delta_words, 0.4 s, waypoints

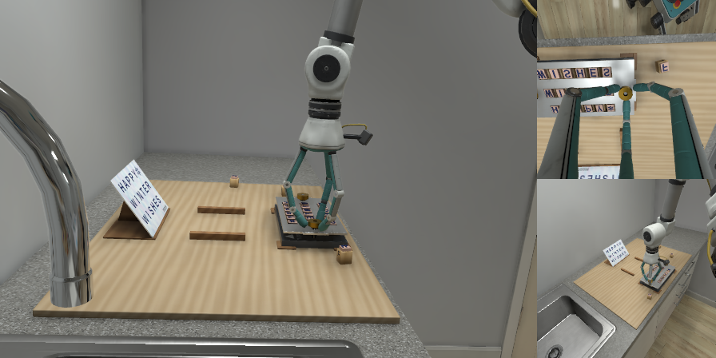R 106 298 853, 0 100 0, -48 0 -88, 28, tips 0 -21 199, 19 10 199, -17 10 199. Base. Camera 360, 1 25 97, 100 -5 0

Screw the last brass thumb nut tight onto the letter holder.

R left 1 up 1 away 1 ccw 53 open 4t500498500i500500500m498501500 B500500500
